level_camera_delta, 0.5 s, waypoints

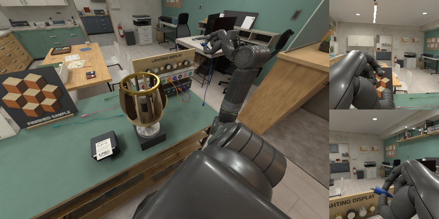R 183 156 570, -60 49 63, 27 -62 74, 1, tips 18 35 107, 18 56 109, 7 46 62, -10 44 56, -22 42 50. L -516 153 -31, 30 48 82, 55 62 -56, 15, tips 18 -26 107, 17 -68 108, 7 -44 74, -10 -41 66, -21 -39 60. Base. Head -44 45. Camera 607, 0 71 70, 100 0 0

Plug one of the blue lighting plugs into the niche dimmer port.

R499499500500500500499t501514493i503487492m500500500r500500500l500500500 L499501500500500500499t500500500i500500500m500500500l500500500
